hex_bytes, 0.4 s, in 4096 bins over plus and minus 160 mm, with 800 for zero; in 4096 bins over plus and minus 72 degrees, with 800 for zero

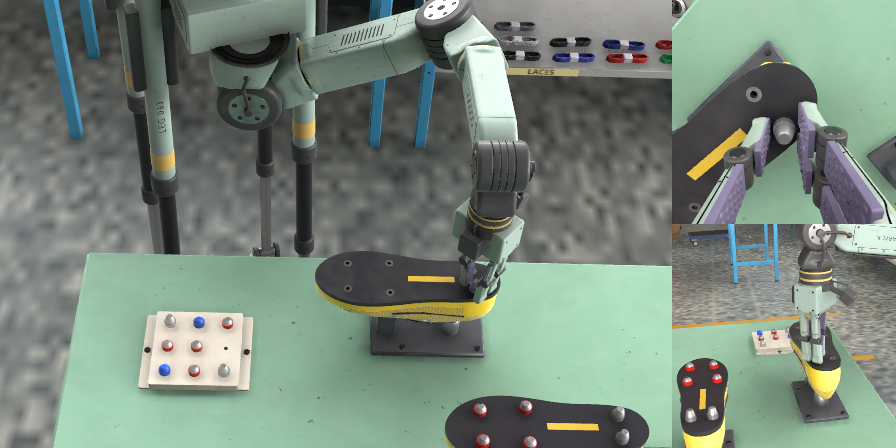R 254 1303 1022, 0 100 0, 75 0 -66, 22. Base. Camera 1460, 3 76 65, 100 -4 0

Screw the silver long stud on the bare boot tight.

7FE8008058008016E7ECA800800800
